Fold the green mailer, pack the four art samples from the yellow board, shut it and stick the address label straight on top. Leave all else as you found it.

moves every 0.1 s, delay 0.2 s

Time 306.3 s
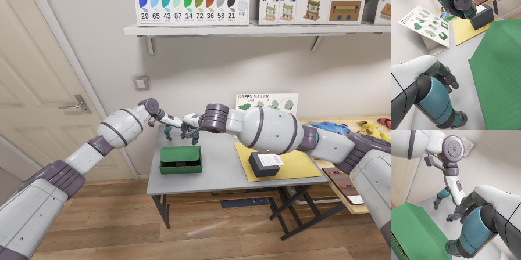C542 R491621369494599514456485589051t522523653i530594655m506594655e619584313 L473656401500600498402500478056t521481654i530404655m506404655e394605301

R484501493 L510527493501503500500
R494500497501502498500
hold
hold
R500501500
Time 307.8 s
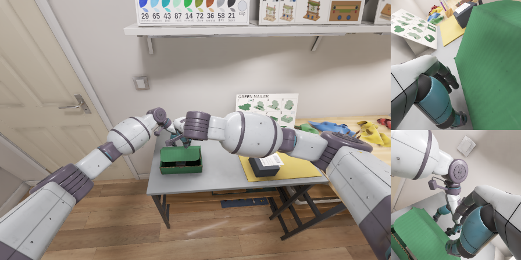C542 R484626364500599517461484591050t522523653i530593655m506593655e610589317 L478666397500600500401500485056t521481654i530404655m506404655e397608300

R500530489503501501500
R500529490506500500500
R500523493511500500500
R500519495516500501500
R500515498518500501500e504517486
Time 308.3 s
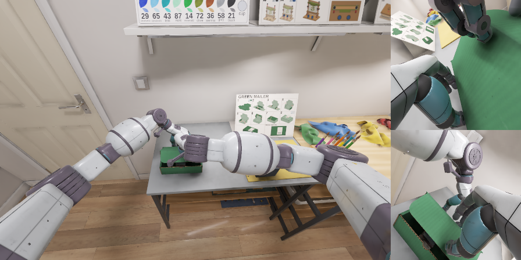C542 R484639360499597523462479590050t522523653i530593655m506593655e611596313 L479665395500600500401500486056t521481654i530404655m506404655e395609299

R500514501517499500500
R500513507514499500500
R500515510510500501500
R500516508506500501500
R501516503503500500500t499501500 Lt500500499
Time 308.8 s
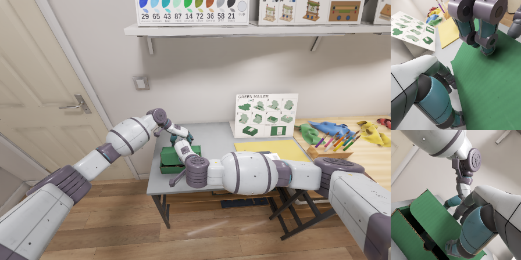C542 R484647362498587549463454581051t522522653i530593655m506593655e612606306 L479665395500600500401500486056t521481654i530404655m506404655e396609300

R501516499500500500500e500505497
R501515498497500500500e500502500
R500510499493500500500i500499500e499497503
R500505501489500499500t499503499
R500503502487500499500
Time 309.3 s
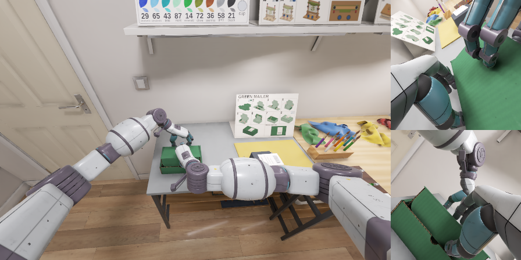C542 R484653361498588547463456582052t521522653i530594655m506593655e612608304 L479665395500600500401500486056t521480653i530404655m506404655e395609300

R500503502486500499500i500498500 Li500501499
R500502502486500500500
R501501502486500499500t500503500i500498500
R501503501485500499500e497488510
R500503502486500499500t500502500i500497500
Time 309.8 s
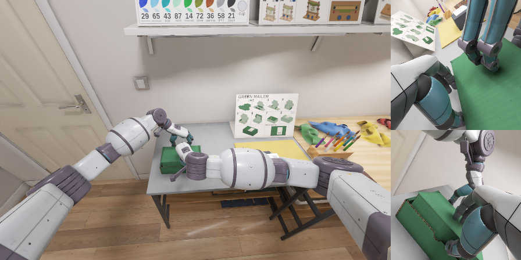C542 R484655361499597526462476589050t521523653i530594655m506593655e611603308 L479665395500600500401500486056t521481653i530405654m506404655e395609300

R500503502486500500500 Li500499501
R500504501487500499500t500501500
R500501500491500500500
Rt500499500
Rt500498500i501498499
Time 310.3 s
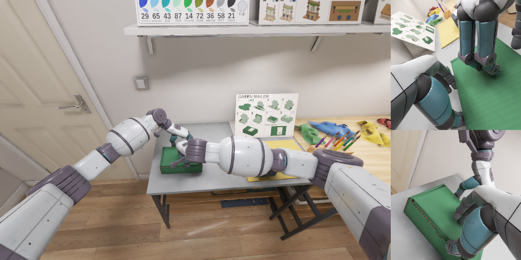C542 R484657361499600505462496592048t521525653i530593655m506593655e610599311 L479665395500600500401500486056t521481653i530403655m506404655e395609299

hold
hold
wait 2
R501501501i500501500
L500499500
Ri499502501
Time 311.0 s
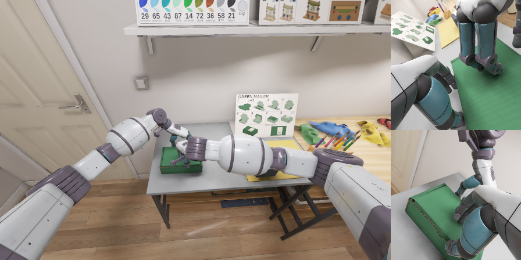C542 R484657360499600504462496592049t521523653i531591654m506593655e610599311 L479665395500600500401500486056t521481653i530404655m506404655e395609300

Ri499502501 L500500500
R500501500i499502501
Ri499502500
R500502500i500502500
R500503500
R500504500i500502501
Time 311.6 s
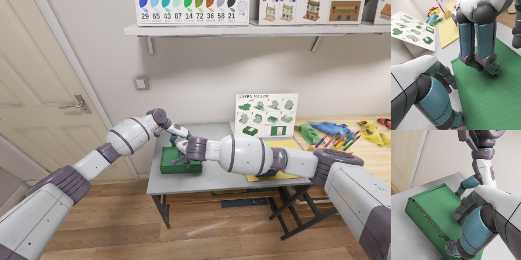C542 R484657360499600504462496592049t521523653i529592654m506593655e610599311 L479665395500600500401500486056t521481653i530404655m506404655e395609300

R500504501
R500504501i500503501
R500504500i500502500
R500503500
R500502500
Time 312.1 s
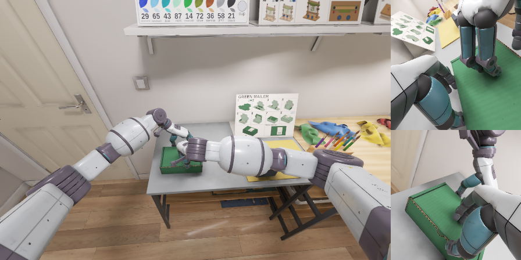C542 R484658360499600504462496592050t521523653i529593655m506593655e610600311 L479665395500600500401500486056t521481653i530404655m506404655e395609300

R500502501
R500503501 Li501501499
R500504500
R500504500i501502500
hold
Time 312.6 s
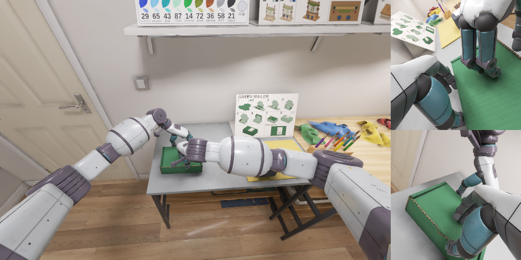C542 R484659361499600504462496592050t521523653i529593655m506593655e610600311 L479665395500600500401500486056t521481653i530404654m506404655e395609300

hold
R505486500498502499500t500501500i500499500m500499500 L499481503i500500501
R511470500497505498500t501504500i500498500m500498500 L497463505t500498501i500501501m500502500
R521464503496509498500i500496500 L490455503t500497500
R532474501494512498500i500497500e516483499 L481468495500500499500t500495500i499502500
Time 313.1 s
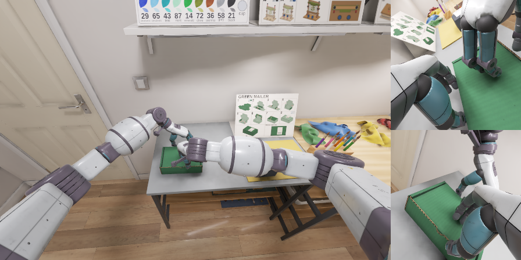C542 R486653360500600503465497594048t521524653i530593655m506592654e611598311 L478657396500600500401500486055t521480653i530405655m506404655e394606300

R541484502492515498500t500501500m500497500e521486495 L469482489500500497500t500499500m500502500
R544486503492517499500t500503500i500496500m500495500e522486493 L460487486500500496500t500497500i500505500m500505500
R546490503492518499500i500495500m500495500 L455494481500500495500t500496500i500505500m500506500
R547492503492518498500t500503500m500495500 L453497480500500495500i500505500m500506500
R547493503491518499500t500503500i500497500 L452497479500500496500t500496500i500506500m500506500
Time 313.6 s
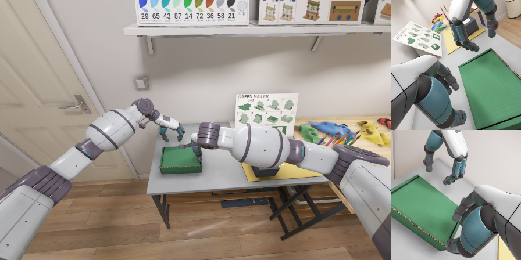C542 R506645361500600491490509599039t522528653i530587655m506587654e621592308 L463647391505600501401505486046t521476653i530409655m506410655e381603293

R547495503491518500500t500499500i500499500m500499500e522489487 L452496479500500496500t500495500i500505500m500506500e467495470
R548497503492518500500t500503500i500497500m500499500e523488485 L452496480500500496500t500496500i500505500m500506500e468493469
R548497504492518500500t499500500i500499500e523488484 L455497482500500496500t500496500i500505500
R548499503492518501500 L471498488499500497500t500496500
R548500503492518502500t500503500i500498500m500498500 Lt500496500
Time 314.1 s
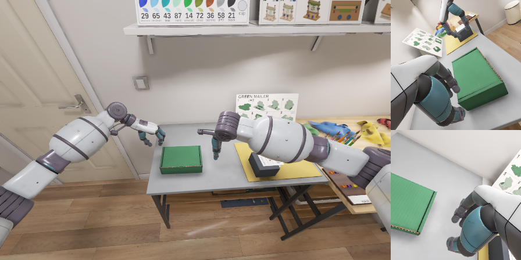C542 R530643362495597477521524595033t522531653i530583655m506584654e633587300 L439645381512599503402512486031t522470653i530417655m506418655e364602277

R549501502492518503500t500501500i500501500m500501500 Lt500499500i500501500m500501500
R549500503492518503500t500502500i500499500m500499500 L502501501t500496499i500503499m500502499
R548499502493517503500i500501500m500501500e522486479 Lt500498500i500501500m500500499
R547499502493517504500i500501500e522485478 Li500499500
R548499502493518504500e521486477 Lm500499500
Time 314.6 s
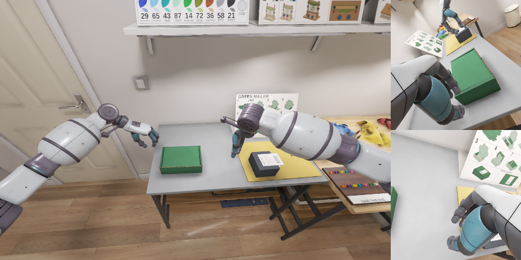C542 R553643363481593467547538580031t522532653i530583655m506583654e644582289 L436645379513599502402513486024t522465653i530421654m506420654e363601275

R549501501493518505500e520487476 Li500499500
R549500501494517505500 Lm500500501
R549500501495517505500
R549500501495518506500
R549500501495518506500
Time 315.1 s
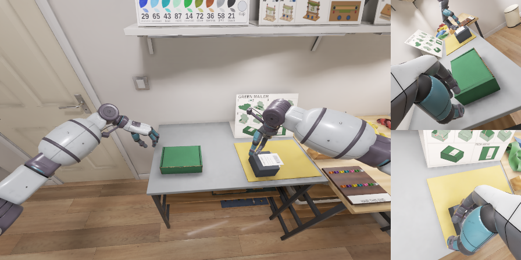C542 R577642363463586466564550558031t521532653i530584655m506584654e655575277 L436645380513599502402513486025t522465653i530419655m506419655e363601275

R549501501496518507500
R548502500497517507500
R549504500497518507500
R549504500497518507500
R549505500497518508500
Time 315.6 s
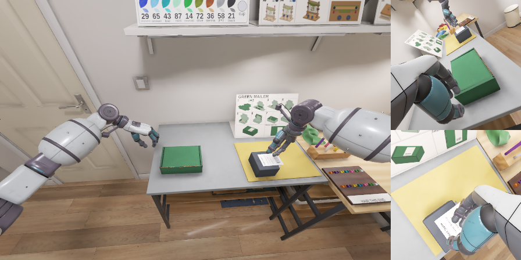C542 R601643364443578475572562532031t521532653i530584655m506584654e662568265 L436645380513599502402513486025t522465653i530419655m506419655e363601275

R549507499498517508500
R549507499499518507500
R545507499499517507500
R529504499499511504500
hold
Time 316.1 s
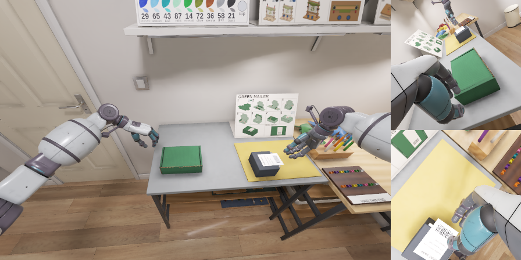C542 R625646365428569492568573507031t521532653i530584655m506584654e667563255 L436645380513599502402513486025t522465653i530419655m506419655e363601275

R500500501
hold
hold
hold
R500500499
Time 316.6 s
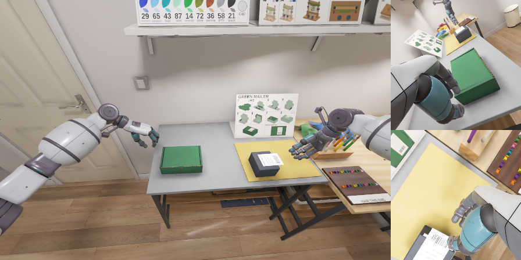C542 R628646365427568494568573504031t521533653i530584655m506584654e667562254 L437645379513599502402513486025t522465653i530419655m506419655e363601275

L501500500
hold
hold
hold
R490511501500499501500e499501503
R479521501501499502500e497507507
